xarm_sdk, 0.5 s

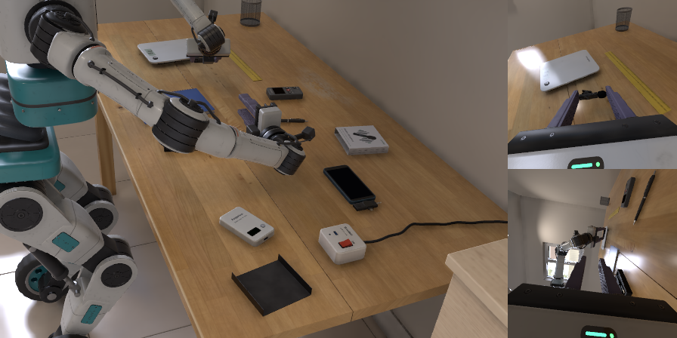R 480 -179 135, 0 100 0, 0 0 -100, 31. L 533 289 61, 20 79 -58, 97 -24 0, 65. Base. Camera -45 -1382 817, 35 75 -55, 92 -38 7
right.set_servo_cartesian([479.9, -178.7, 134.8, -90.3, 0.1, 0.1])
right.set_gripper_position(207)
left.set_servo_cartesian([533.3, 289.2, 60.8, 179.8, -54.5, 76.3])
left.set_gripper_position(435)
base.move(0.0, 0.0, 0.0)

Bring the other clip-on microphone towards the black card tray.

right.set_servo_cartesian([479.8, -179.0, 134.8, -90.2, 0.1, -0.1])
left.set_servo_cartesian([534.0, 290.3, 18.0, 179.5, -54.2, 76.6])
left.set_gripper_position(541)
base.move(-0.1, 0.0, 0.0)
